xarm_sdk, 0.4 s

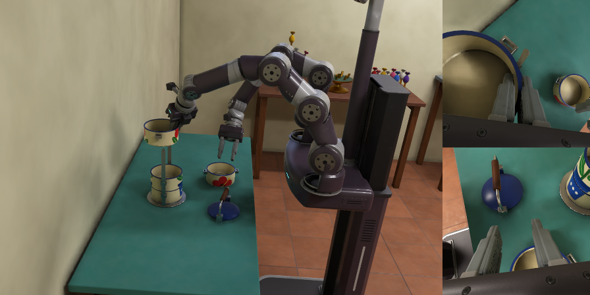R 374 -114 152, 14 67 -73, 99 -17 4, 42. L 566 -24 297, 32 -46 -83, -82 -58 1, 11. Base. Camera 366 1375 877, 2 -91 -42, -100 -4 5
right.set_servo_cartesian([374.0, -113.7, 151.5, 176.9, -43.0, 82.5])
right.set_gripper_position(381)
left.set_servo_cartesian([566.2, -24.0, 297.4, 179.6, -33.8, -54.6])
left.set_gripper_position(102)
base.move(0.0, 0.0, 0.0)

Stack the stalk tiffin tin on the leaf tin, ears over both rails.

right.set_servo_cartesian([373.4, -113.5, 151.9, 176.9, -43.0, 82.6])
left.set_servo_cartesian([574.1, -31.2, 296.3, 180.0, -33.9, -54.3])
left.set_gripper_position(2)
